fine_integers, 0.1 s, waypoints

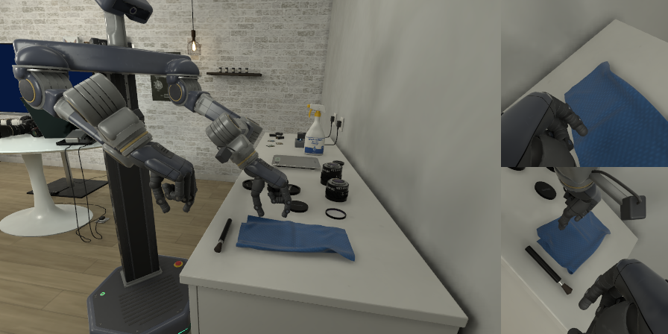R 596 -21 111, 0 0 -100, 50 87 0, 13, tips 15 27 124, 15 67 126, 7 44 74, -10 40 66, -22 39 60. L 636 207 49, 9 5 -99, -73 -68 -10, 26, tips 15 -19 124, 15 -76 125, 6 -44 74, -10 -40 66, -21 -39 60. Camera 1041 -164 346, -77 56 -31, 58 81 3
59559,-2097,11074,8067,30321,-2,1318,1518,2686,12409,1515,6655,12559,657,4352,7412,-1019,3999,6596,-2151,3943,5951,63644,20666,4864,-28027,12236,-1006,2642,1491,-1853,12422,1534,-7617,12496,635,-4373,7433,-972,-3987,6578,-2138,-3891,5973

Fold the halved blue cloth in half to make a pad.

60010,-2295,11061,7301,30536,-26,1269,1512,2665,12366,1504,6618,12552,652,4369,7421,-1024,3992,6585,-2093,3934,5810,61215,20596,5227,-25877,14386,-2081,2734,1480,-1763,12425,1528,-7680,12498,635,-4380,7472,-977,-3991,6677,-2040,-3895,5986
